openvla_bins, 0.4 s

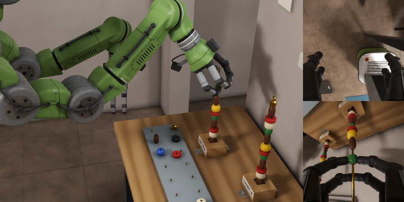R 199 -36 1211, 63 73 27, 27 -52 81, 13, tips 18 -15 131, 18 14 131, -18 6 128, -18 -6 128. L -110 -10 1562, 0 84 54, 3 54 -84, 126, tips 18 74 147, 18 -74 147, -18 -74 147, -18 74 147. Base. Camera 843, 0 -84 -54

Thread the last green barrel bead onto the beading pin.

128 134 133 128 128 128 1 128 128 128 128 128 128 128 128 128 128 128 128 128 128 128 128 128 128 255 128 128 128 128 128 128 128 128 128 128 128 128 128 128 128
